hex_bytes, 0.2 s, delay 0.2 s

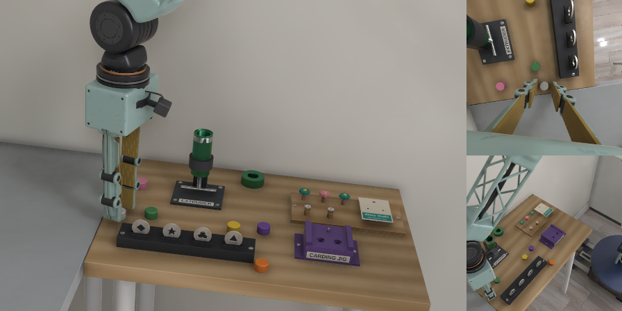R -141 699 1185, 1 100 0, -36 0 -93, 40. Camera 734, 4 44 90, 100 -10 0

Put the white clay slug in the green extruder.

8027FA8027F97DE7FFE0A
